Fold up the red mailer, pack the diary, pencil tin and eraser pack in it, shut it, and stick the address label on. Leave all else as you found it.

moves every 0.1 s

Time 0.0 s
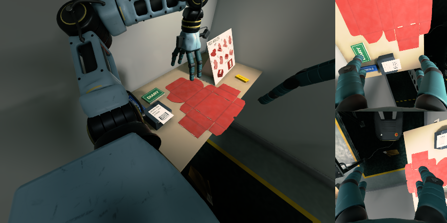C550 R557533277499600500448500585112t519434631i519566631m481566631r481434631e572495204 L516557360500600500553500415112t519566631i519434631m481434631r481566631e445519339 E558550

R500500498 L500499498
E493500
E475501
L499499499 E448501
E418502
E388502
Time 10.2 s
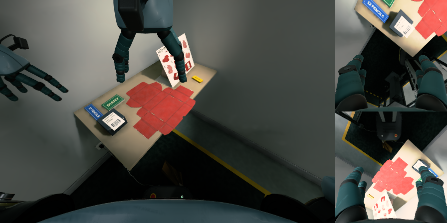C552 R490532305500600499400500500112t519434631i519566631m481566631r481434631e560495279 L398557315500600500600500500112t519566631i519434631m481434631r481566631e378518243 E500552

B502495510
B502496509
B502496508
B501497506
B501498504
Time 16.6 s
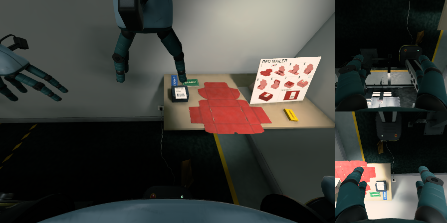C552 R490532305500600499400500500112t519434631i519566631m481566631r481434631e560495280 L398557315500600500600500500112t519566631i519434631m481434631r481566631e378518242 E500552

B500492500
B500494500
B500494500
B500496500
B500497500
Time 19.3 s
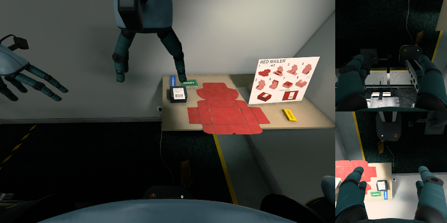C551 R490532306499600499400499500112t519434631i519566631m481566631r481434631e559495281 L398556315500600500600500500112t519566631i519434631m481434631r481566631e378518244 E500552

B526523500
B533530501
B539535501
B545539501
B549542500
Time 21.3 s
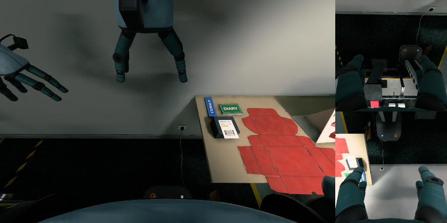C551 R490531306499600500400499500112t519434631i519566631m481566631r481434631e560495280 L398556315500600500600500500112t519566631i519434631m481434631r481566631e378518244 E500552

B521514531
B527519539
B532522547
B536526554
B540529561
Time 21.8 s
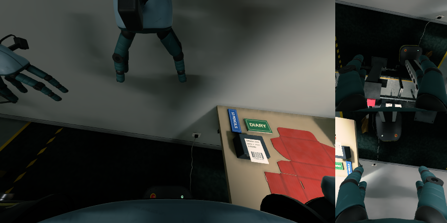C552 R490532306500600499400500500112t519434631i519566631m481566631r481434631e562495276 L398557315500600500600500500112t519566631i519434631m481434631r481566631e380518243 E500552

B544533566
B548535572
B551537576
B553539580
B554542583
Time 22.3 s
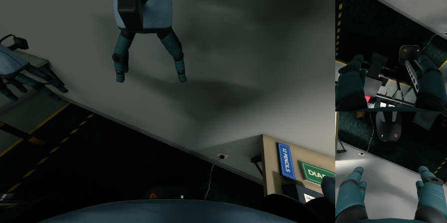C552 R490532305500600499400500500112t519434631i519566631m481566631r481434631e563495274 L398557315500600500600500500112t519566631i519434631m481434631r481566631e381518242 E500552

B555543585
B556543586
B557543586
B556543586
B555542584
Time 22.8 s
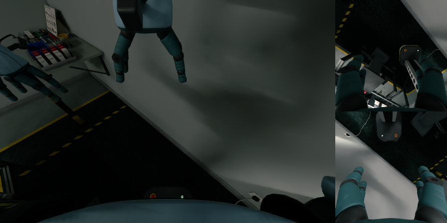C552 R490532305500600499400500500112t519434631i519566631m481566631r481434631e563495274 L398557314500600500600500500112t519566631i519434631m481434631r481566631e381518242 E500552

B554540581
B552538578
B548536574
B545534569
B542531563
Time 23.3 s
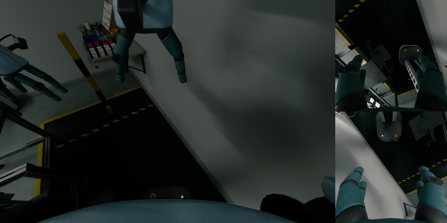C552 R490532305500600499400500500112t519434631i519566631m481566631r481434631e563494275 L398557314500600500600500500112t519566631i519434631m481434631r481566631e381518242 E500552

B538527557
B533523550
B529520542
B523516534
B518512526
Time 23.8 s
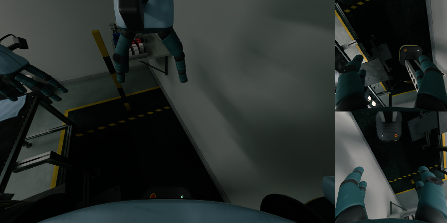C552 R490532305500600499400500500112t519434631i519566631m481566631r481434631e562494277 L398557314500600500600500500112t519566631i519434631m481434631r481566631e380518242 E500552

B512508517
B506504508
B503501504
B506500505
B511500509
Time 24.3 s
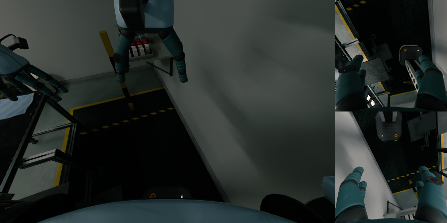C551 R490531305500600499400500500112t519434631i519566631m481566631r481434631e560495280 L398556315500600500600500500112t519566631i519434631m481434631r481566631e379518243 E500552

B517500514
B524500519
B530501523
B534501527
B538502531
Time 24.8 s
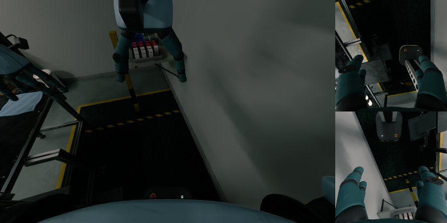C552 R490532306500600499400500500112t519434631i519566631m481566631r481434631e561495277 L398557315500600500600500500112t519566631i519434631m481434631r481566631e379518242 E500552

B543502535
B547502538
B551502541
B554503544
B557503546
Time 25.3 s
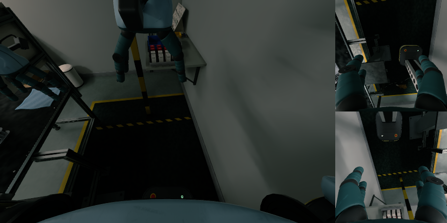C552 R490532306500600499400500500112t519434631i519566631m481566631r481434631e561495276 L398557315500600500600500500112t519566631i519434631m481434631r481566631e379518242 E500552

B559503548
B561503549
B562504550
B562504550
B562504550
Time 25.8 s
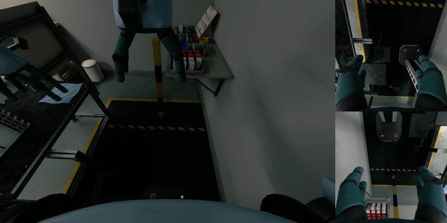C552 R490532305500600499400500500112t519434631i519566631m481566631r481434631e561495275 L398557315500600500600500500112t519566631i519434631m481434631r481566631e379518241 E500552

B562503550
B561503550
B560503548
B558503546
B555503544
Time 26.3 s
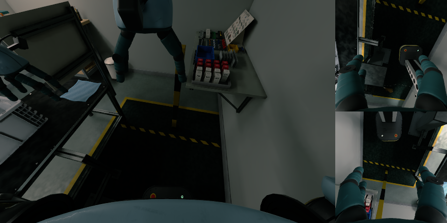C552 R490532305500600499400500500112t519434631i519566631m481566631r481434631e561495275 L398557314500600500600500500112t519566631i519434631m481434631r481566631e379518241 E500552

B551503542
B548502539
B544502535
B540502532
B535501528
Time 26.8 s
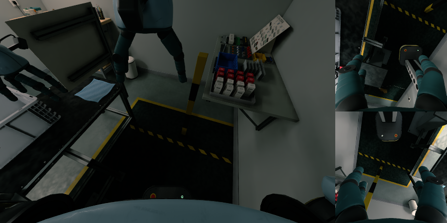C552 R490532305500600499400500500112t519434631i519566631m481566631r481434631e560494279 L398557314500600500600500500112t519566631i519434631m481434631r481566631e379518242 E500552

B530501524
B524501520
B519501515
B513500511
B507500506
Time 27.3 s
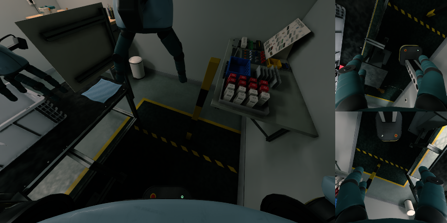C552 R490532305500600499400500500112t519434631i519566631m481566631r481434631e561494278 L398557314500600500600500500112t519566631i519434631m481434631r481566631e379518241 E500552

hold
hold
hold
hold
hold
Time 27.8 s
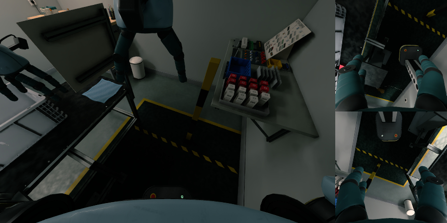C552 R490532305500600499400500500112t519434631i519566631m481566631r481434631e560495280 L398557315500600500600500500112t519566631i519434631m481434631r481566631e379518242 E500552

hold
hold
hold
hold
R501497499 L501497499
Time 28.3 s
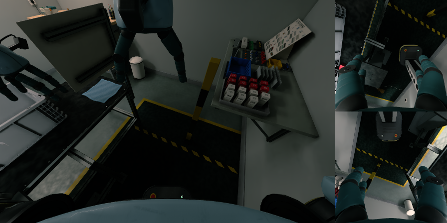C552 R490532305500600499400500500112t519434631i519566631m481566631r481434631e560495280 L398557315500600500600500500112t519566631i519434631m481434631r481566631e379518242 E500552

R501492499e499493501 L501492499e500492501
R501485499e499485501 L501484499e500484501
R502477499e499477501 L501476499e500476501
R502471498e499473500 L501470498e501471501
R502466498e497471500 L502466498e502468501
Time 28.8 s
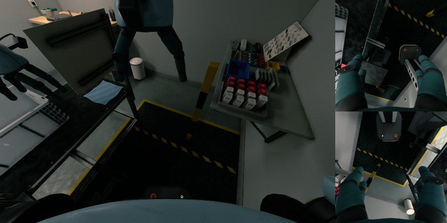C552 R490531305500600499400500500112t519434631i519566631m481566631r481434631e560495280 L398556315500600500600500500112t519566631i519434631m481434631r481566631e379518242 E500552

R501465498e497471500 L502465498e502468501
R501467499e497471500 L501467499e501469501
R501470499e498472500 L501469499e501470501
R501472499e499473501 L501472499e500472501
R501472499e499473501 L501472499e500472501
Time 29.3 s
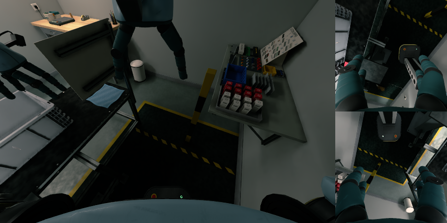C552 R490530305500600499400500500112t519434631i519566631m481566631r481434631e559495279 L398555315500600500600500500112t519566631i519434631m481434631r481566631e379518242 E500552

R502472498e499472501 L502471498e500472501
R502473498e499472501 L502472498e500472501
R502473498e499472500 L502472498e500472501
R501472499e499473501 L501472499e500472501
R501471499e498472501 L501471499e500471501
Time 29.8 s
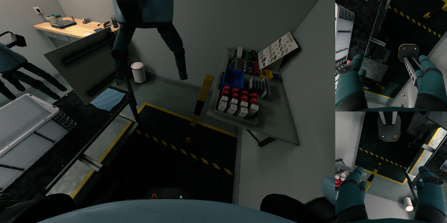C552 R490530305500600499400500500112t519434631i519566631m481566631r481434631e560496279 L398555315500600500600500500112t519566631i519434631m481434631r481566631e379518242 E500552

R501471499e499472501 L501471499e500471501
R501471499e499471501 L501471498e500471501
R502471498e499471500 L501471498e500471501
R502473498e500472501 L501472498e500472501
R502478498e501473501 L501477498e499474501
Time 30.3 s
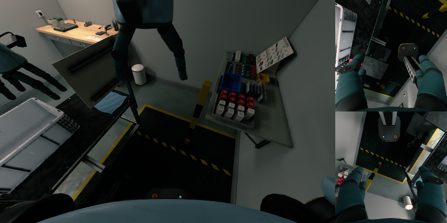C552 R490530305500600499400500500112t519434631i519566631m481566631r481434631e560494279 L398555315500600500600500500112t519566631i519434631m481434631r481566631e379517242 E500552

R502484499e500480502 L502484499e499481501
L502491499
R501496499
hold
hold
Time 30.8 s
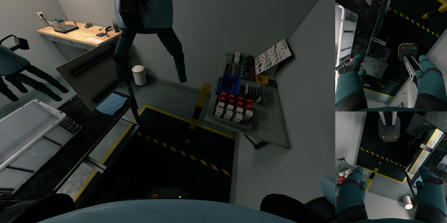C552 R490532306500600499400500500112t519434631i519566631m481566631r481434631e560495280 L398557315500600500600500500112t519566631i519434631m481434631r481566631e379518242 E500552

hold
hold
hold
B504502499
B509504497
R501500500 B514507495
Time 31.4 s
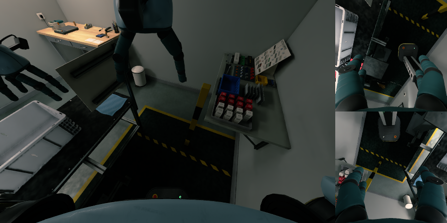C551 R490532306500600499400500500112t519434631i519566631m481566631r481434631e559495281 L398556315500600500600500500112t519566631i519434631m481434631r481566631e378518244 E500552

B519509493
B524512492
B529514490
B533517489
L501499499 B538519487
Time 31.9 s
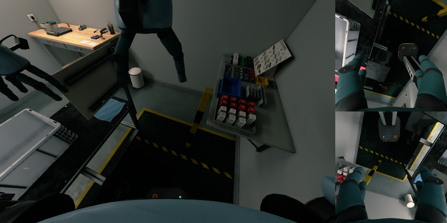C552 R490532306500600499400500500112t519434631i519566631m481566631r481434631e560495279 L398557315500600500600500500112t519566631i519434631m481434631r481566631e380518241 E500552

B542520486
B546522484
B549524483
B552525482
B554526482
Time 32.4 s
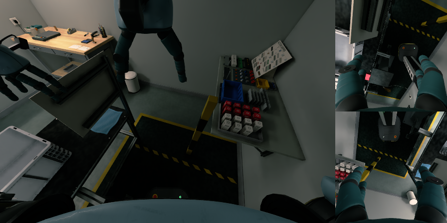C552 R490532306500600499400500500112t519434631i519566631m481566631r481434631e560495280 L398557315500600500600500500112t519566631i519434631m481434631r481566631e379518243 E500552

B557527481
B559528480
B560529479
B560529479
B561529479
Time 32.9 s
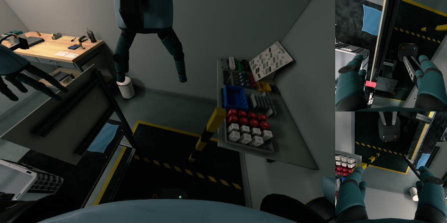C552 R490532305500600499400500500112t519434631i519566631m481566631r481434631e561495277 L398557315500600500600500500112t519566631i519434631m481434631r481566631e381518238 E500552

B561529479
B561529479
B560529480
B559528481
B556527481
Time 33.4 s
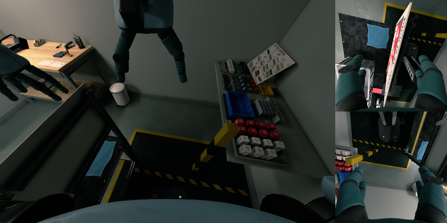C552 R490532305500600499400500500112t519434631i519566631m481566631r481434631e560495279 L398557315500600500600500500112t519566631i519434631m481434631r481566631e379518242 E500552

B554526481
B551525482
B549523484
B545522485
B541520486
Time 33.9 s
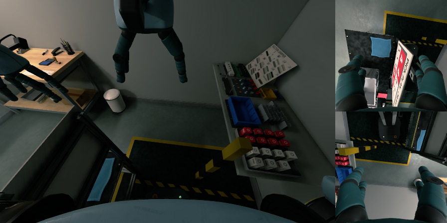C552 R490532305500600499400500500112t519434631i519566631m481566631r481434631e561495279 L398557314500600500600500500112t519566631i519434631m481434631r481566631e379518242 E500552

B537518487
B533516489
B528514490
B523511492
B518509494
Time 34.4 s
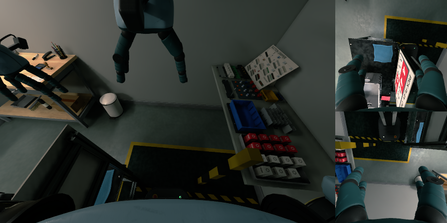C552 R490532305500600499400500500112t519434631i519566631m481566631r481434631e561494278 L398557314500600500600500500112t519566631i519434631m481434631r481566631e380518240 E500552

B513506496
B507504497
B503501499
B505500499
B511500499
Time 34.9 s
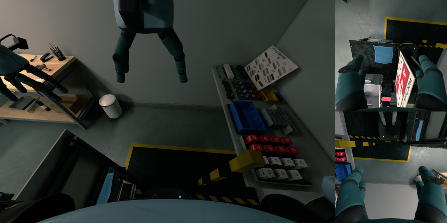C551 R490531305500600499400500500112t519434631i519566631m481566631r481434631e561495280 L398556315500600500600500500112t519566631i519434631m481434631r481566631e379518242 E500552

B518501498
B525501497
B532501496
B539501495
B544500494
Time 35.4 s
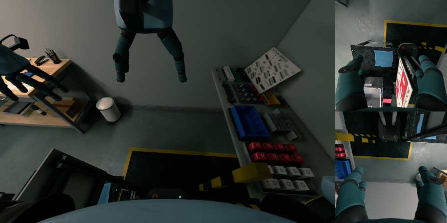C552 R490532306500600499400500500112t519434631i519566631m481566631r481434631e560495278 L398557315500600500600500500112t519566631i519434631m481434631r481566631e379518240 E500552

B548500493
B551501493
B554501493
B556501493
B557501493
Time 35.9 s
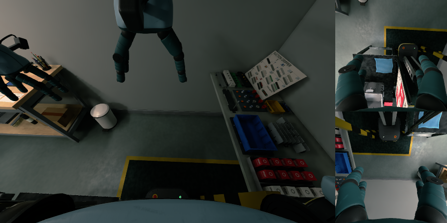C552 R490532306500600499400500500112t519434631i519566631m481566631r481434631e560495277 L398557315500600500600500500112t519566631i519434631m481434631r481566631e379518239 E500552

B558501492
B557501492
B555501493
B552501494
B549501494
